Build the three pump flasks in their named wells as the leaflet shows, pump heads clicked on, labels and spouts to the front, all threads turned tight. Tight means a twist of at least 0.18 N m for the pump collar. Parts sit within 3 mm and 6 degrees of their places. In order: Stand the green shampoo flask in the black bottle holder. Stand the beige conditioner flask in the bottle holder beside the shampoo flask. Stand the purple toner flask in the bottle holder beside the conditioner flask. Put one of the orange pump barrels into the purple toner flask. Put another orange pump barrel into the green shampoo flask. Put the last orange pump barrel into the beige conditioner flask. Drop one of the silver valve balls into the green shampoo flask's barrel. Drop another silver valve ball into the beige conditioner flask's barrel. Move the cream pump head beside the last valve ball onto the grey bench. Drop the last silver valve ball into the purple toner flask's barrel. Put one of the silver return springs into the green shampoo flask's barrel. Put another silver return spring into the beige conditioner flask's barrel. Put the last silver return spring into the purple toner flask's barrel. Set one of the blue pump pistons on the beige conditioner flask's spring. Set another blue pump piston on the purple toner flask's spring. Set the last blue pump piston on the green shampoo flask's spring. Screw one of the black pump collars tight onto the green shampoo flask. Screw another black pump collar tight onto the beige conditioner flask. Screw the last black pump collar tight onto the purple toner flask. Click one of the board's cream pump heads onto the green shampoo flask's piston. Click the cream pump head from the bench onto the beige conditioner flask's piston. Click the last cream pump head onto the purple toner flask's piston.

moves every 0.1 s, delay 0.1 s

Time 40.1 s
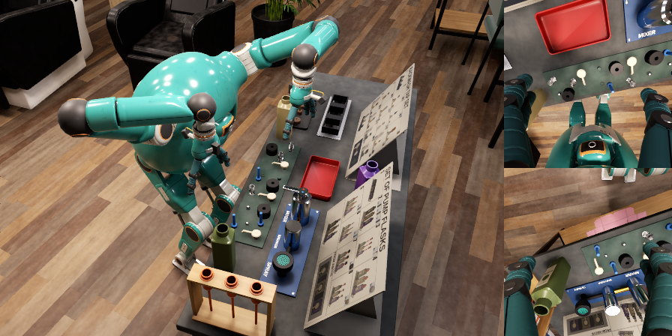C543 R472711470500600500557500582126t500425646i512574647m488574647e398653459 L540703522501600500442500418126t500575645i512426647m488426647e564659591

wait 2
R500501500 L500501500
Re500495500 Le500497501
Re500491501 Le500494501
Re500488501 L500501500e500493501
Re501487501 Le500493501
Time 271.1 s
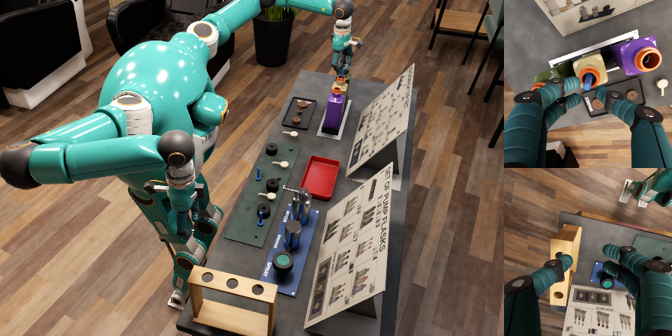C543 R466692409500600500504500600036t500473645i512526647m488526647e392641403 L587706613512599502436510424017t500518645i512483647m488484646e513650645

hold
L499491499
L498482496
L493481487
L488487477
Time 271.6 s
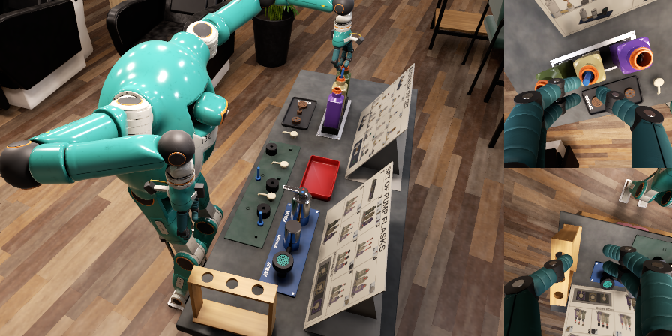C543 R466692409500600500504500600036t500473645i512526647m488526647e392641403 L586700610512599502436510424017t500518645i512483647m488483646e513649644

L482494467
L478500459
L476505455e506497493
L475509455499499501500
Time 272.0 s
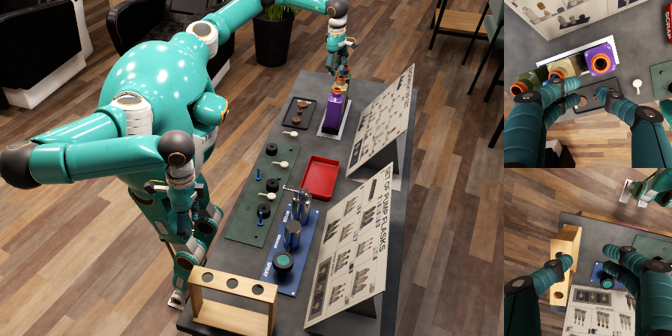C543 R466692409500600500504500600036t500473645i512526647m488526647e392641403 L577700593513599503436510424017t500518645i512483647m488483646e515648642

L475510455
L475511455
L475511454500501501500
L475511455
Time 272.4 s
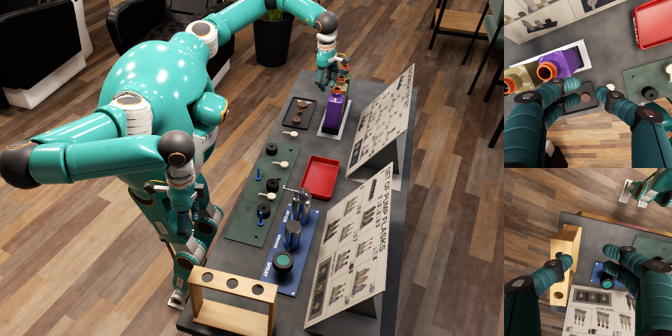C543 R467692409500600500504500600036t500473645i512526647m488526647e392641403 L566705573512599502436509424017t500518645i512483647m488483646e521649636

L475511455499500501500e518503476
L475510455e518502474
L475510455500500501500e520504469
L476511455500500501500e520506465
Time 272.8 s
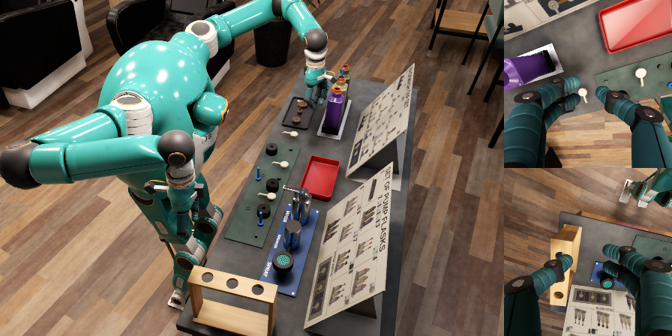C543 R466692409500600500504500600036t500473645i512526647m488526647e392641403 L555709553511599502436509424017t500518645i512483647m488483646e530651624

L476511455499500501500e518507463
L475510455499500501500e515506461
L475511455
L475511455
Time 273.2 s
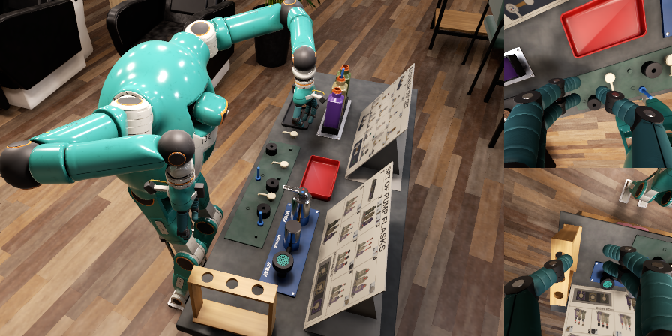C543 R466692409500600500504500600036t500473645i512526647m488526647e392641403 L544714533510600502436508423017t500518645i512483647m488483646e537654606

L475512455500500501500
L475510455
L475510455499500501500
L475511455
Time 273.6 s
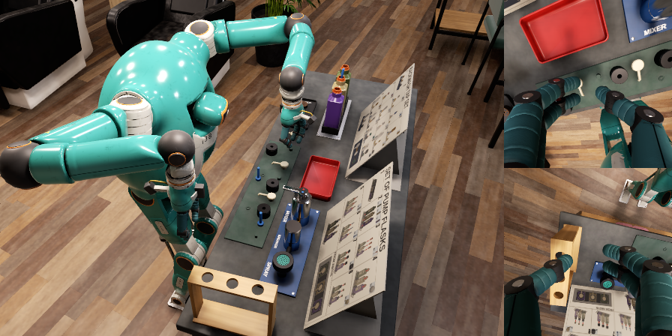C543 R467692409500600500504500600036t500473645i512526647m488526647e392641403 L533719512508600502436507423017t500518645i512483647m488483646e540658585

L476511455
L476511455
L475511455
L475511456499500501500
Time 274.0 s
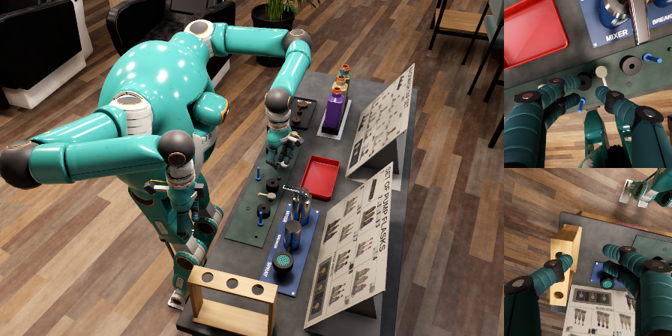C543 R467692409500600500504500600036t500473645i512526647m488526647e392641403 L522724492508600502436506423017t500518645i512483647m488483646e537661563

L476513456
L476515457
L478517462
L483518469
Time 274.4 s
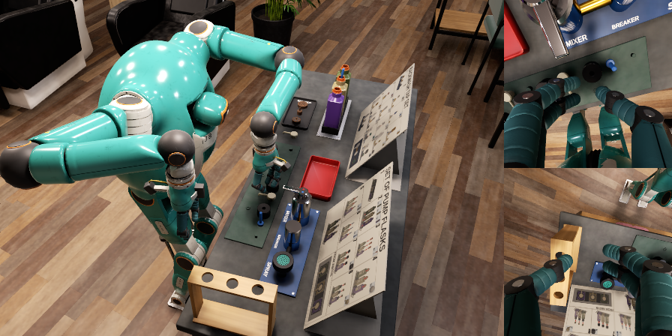C543 R466692409500600500504500600036t500473645i512526647m488526647e392641403 L512731473507600502436506423017t500518645i512483647m488483646e529666544

L490518480
L495517491
L498510498
L500503500
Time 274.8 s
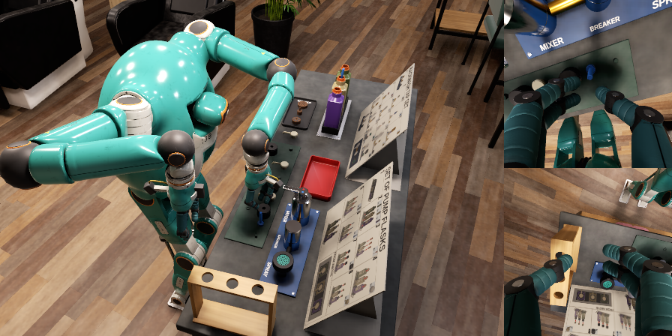C543 R467692409500600500504500600036t500473645i512526647m488526647e392641403 L509737468507600501436505423018t500518645i512483647m488483646e525670538

hold
hold
L500507500
L500514500
L499519500
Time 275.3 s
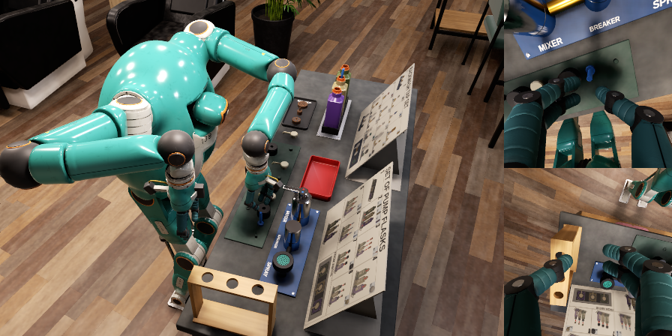C543 R466692409500600500504500600036t500473645i512526647m488526647e392641403 L509740468507600501436505423018t500518645i512483647m488483646e525671538

L499521500
L499518500
L500513500
L500507501
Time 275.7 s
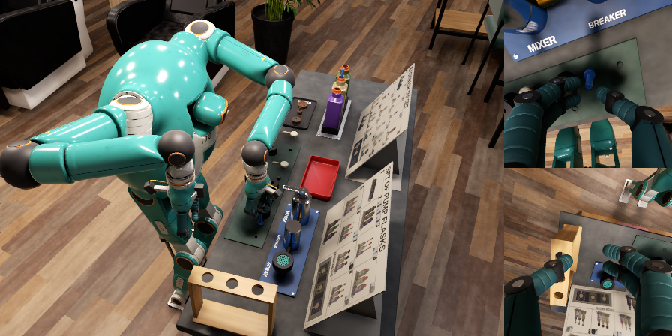C543 R467692409500600500504500600036t500473645i512526647m488526647e392641403 L509748468507600501436505423018t500518645i512483647m488483646e524676538

hold
hold
hold
Lt500495500i500506499m500504500
hold
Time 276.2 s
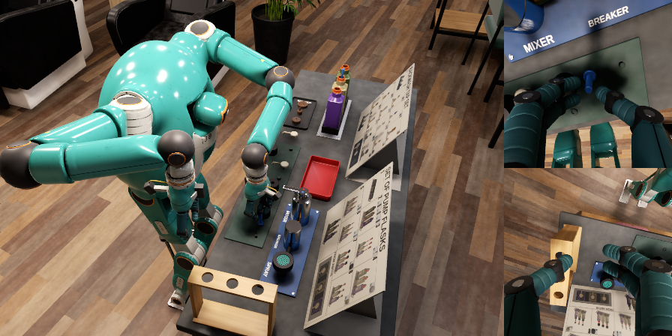C543 R466692409500600500504500600036t500473645i512526647m488526647e392641403 L509749468507600501436505423016t500517645i512484647m488484646e524676538

Li500505500m500504500
Lt500495500i500504500m500504500
Li500504500m500504500
Lt500495500i500505500m500504500
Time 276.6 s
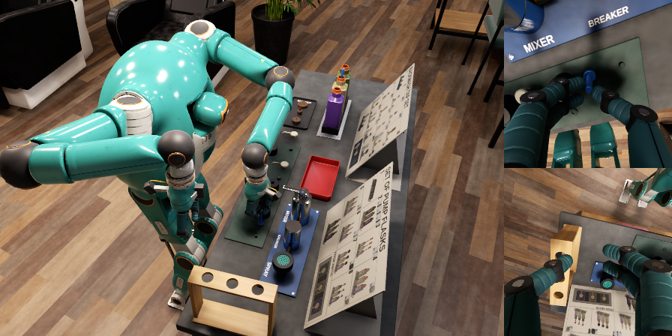C543 R466692409500600500504500600036t500473645i512526647m488526647e392641403 L509749468507600501436505423005t500511645i512490647m488489646e524676538

Lt500501500i500499500m500504500
Lt500501500i500499500m500504500
Lm500504500
Lt500497499i500503499m500500499
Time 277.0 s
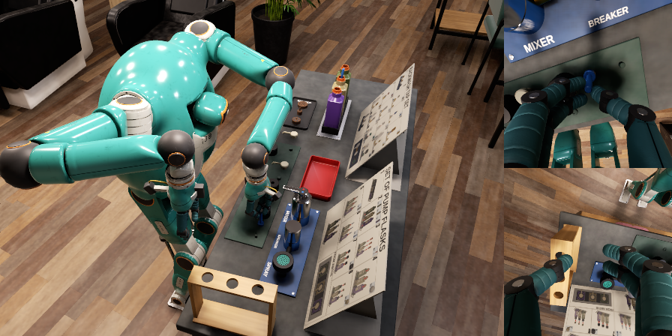C543 R466692409500600500504500600036t500473645i512526647m488526647e392641403 L509749468507600501436505423003t500512646i512489647m488493646e524676538

Lt500494498i500505498m500501499
hold
hold
Lt500497499
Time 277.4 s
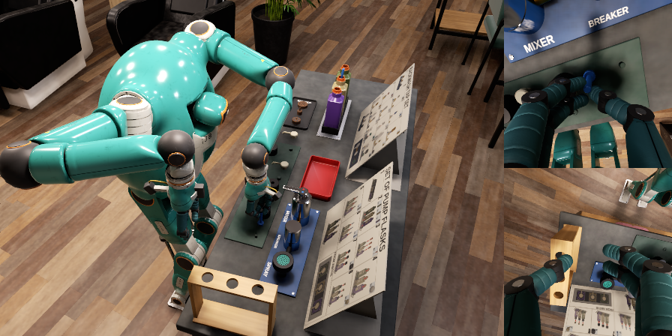C543 R466692409500600500504500600036t500473645i512526647m488526647e392641403 L509749468507600501436505423000t500509645i512490647m488494646e524676538

Li500505499
hold
hold
L500489500
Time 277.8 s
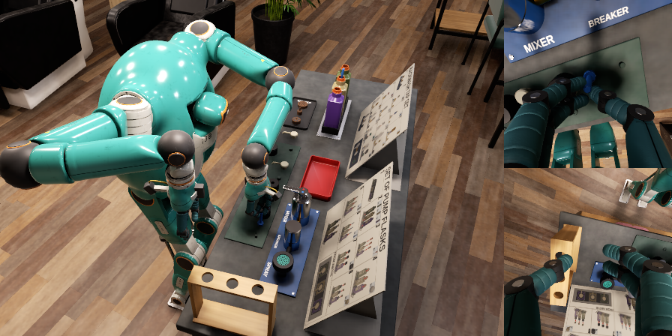C543 R466692409500600500504500600036t500473645i512526647m488526647e392641403 L509749468507600501436505423000t500509645i512490647m488494645e524676538

L501476500
L503465504
L505460509
L510460517500500501500
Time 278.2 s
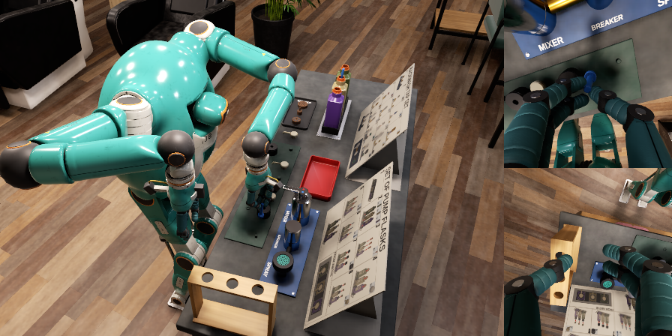C543 R466692409500600500504500600036t500473645i512526647m488526647e392641403 L510734470507600501436505423000t500509645i512490647m488494645e527668541

L515465525
L520471534
L524476540
L526482544
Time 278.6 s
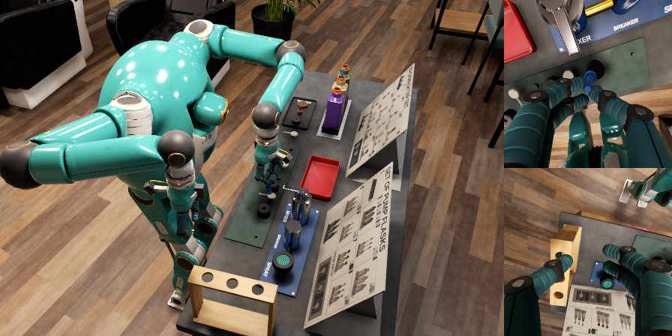C543 R467692409500600500504500600036t500473645i512526647m488526647e392641403 L519721484507600500436504423000t500509645i512490647m488494645e535660556

L526487546
L527490546
L527490546
L527490546
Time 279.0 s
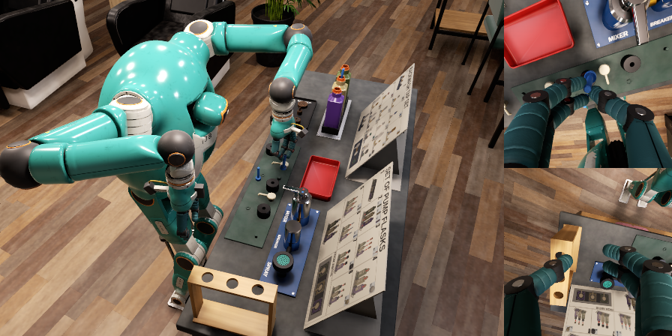C543 R467692409500600500504500600036t500473645i512526647m488526647e392641403 L530716505507600500436504423000t500509645i512490647m488494645e540657578

L528490546
L528491546
L527491546
L527490547e491491546
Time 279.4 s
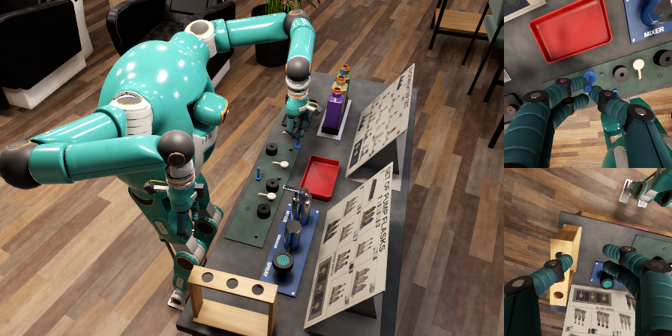C543 R467692409500600500504500600036t500473645i512526647m488526647e392641403 L541712523507600500436505423000t500509645i512490647m488494645e540656595

L527489546
L527490546
L528490546
L528490546i500506498
